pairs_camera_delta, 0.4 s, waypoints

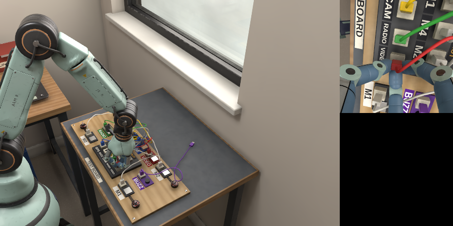R -189 192 1190, -19 75 63, 96 1 28, 3, tips 0 -14 146, 10 8 145, -2 0 140. Base. Camera 934, 0 -79 -61

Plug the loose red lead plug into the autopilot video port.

position x=-2 y=+5 z=+4 rotation rx=+2.7 ry=+2.4 rz=-3.2 grip=-3 thumb thumb_x=+0 thumb_y=+13 thumb_z=-7 index index_x=-10 index_y=-16 index_z=-8 middle middle_x=+3 middle_y=+1 middle_z=-1 | base forward=+0 left=+0 turn_left=+0.0
